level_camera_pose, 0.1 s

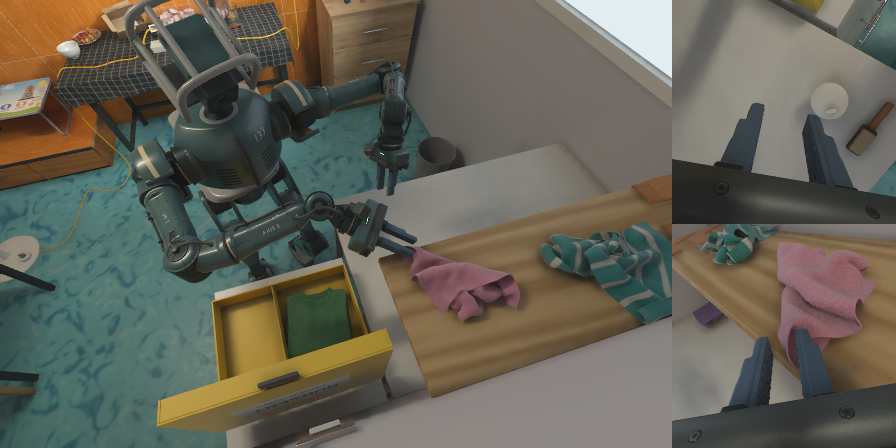R 140 591 287, 91 28 -32, -33 0 -94, 22. L 122 708 528, -4 89 -46, -54 37 76, 35. Base. Camera 1730, -2 86 50, 100 3 0
R535648322591528468467500406022 L531677382496589454446537576035 B500500500

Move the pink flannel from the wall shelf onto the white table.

R538648321591527468467500406022
